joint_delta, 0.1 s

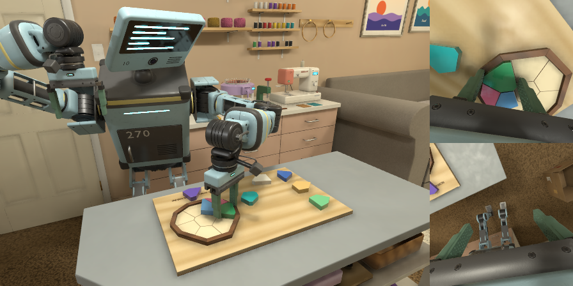R joints 155 40 -85 110 -54 106 -104, 389 -166 1142, 0 0 -100, 0 -100 0, 110. L joints 116 33 -80 81 85 -97 85, 597 203 898, 0 0 -100, 61 -79 0, 60. Torso joints 360. Camera 1156 67 1302, -92 18 -35, 21 98 -3

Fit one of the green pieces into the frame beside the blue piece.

L499500500500499501500513
